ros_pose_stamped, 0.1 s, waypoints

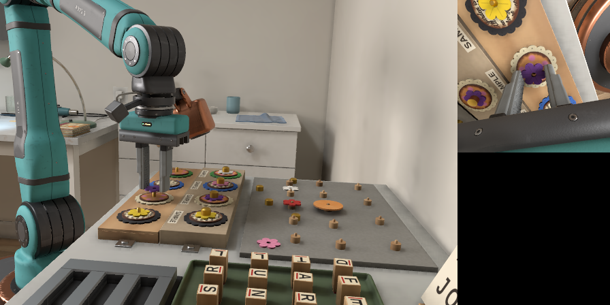R 466 -182 48, 0 0 -100, -100 0 0, 29. Camera 847 -838 264, -34 92 -21, 93 36 3
pose: {position: {x: 0.4661, y: -0.1824, z: 0.0479}, orientation: {x: -0.708, y: 0.706, z: 0.000, w: 0.001}}
gripper: {position: 0.0294}

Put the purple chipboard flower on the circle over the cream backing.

pose: {position: {x: 0.4655, y: -0.1825, z: 0.0435}, orientation: {x: -0.711, y: 0.704, z: -0.002, w: 0.000}}
gripper: {position: 0.0244}
